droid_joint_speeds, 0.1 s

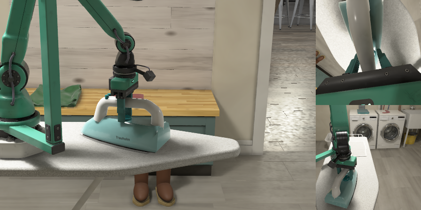R joints 36 9 133 39 -153, 254 -187 968, 0 0 -100, -89 -46 0, 49. Camera -750 -1281 1475, 69 66 -30, 69 -72 2

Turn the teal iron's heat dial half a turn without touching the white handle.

[0.00, 0.00, 0.00, 0.00, -0.11, 0.56]
